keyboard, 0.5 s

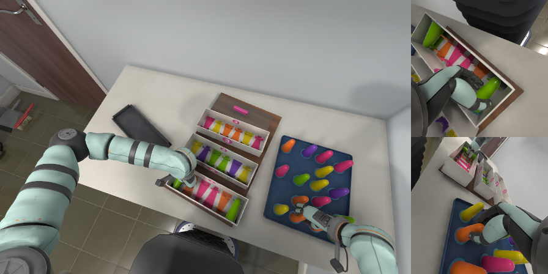R 286 691 23, 0 100 0, -61 0 79, 17, tips 13 24 104, 18 54 105, 4 54 105. L -126 715 161, -51 81 30, -68 -59 44, 34, tips 12 -15 104, 17 -62 105, 3 -62 105. Base. Camera 760, -4 91 42, 100 5 0

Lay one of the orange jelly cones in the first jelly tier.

R> r7 x15 thumb -1 -1 0 L> d3 r6 s2 x1
